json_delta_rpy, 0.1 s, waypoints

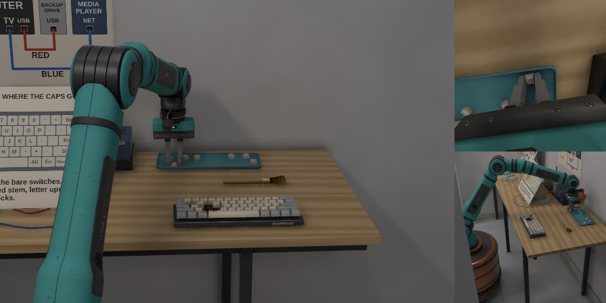R 783 462 777, 0 0 -100, -76 65 0, 18. Base. Camera -563 -982 1486, 69 64 -33, 68 -73 1

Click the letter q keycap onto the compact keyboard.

{"arm": {"position": {"x": 0.0, "y": 0.0, "z": -0.7}, "rotation": {"roll": 0.2, "pitch": -0.1, "yaw": -0.5}, "grip": 0.14}, "base": {"forward": 0.4, "left": 0.1, "turn_left": 0.1}}
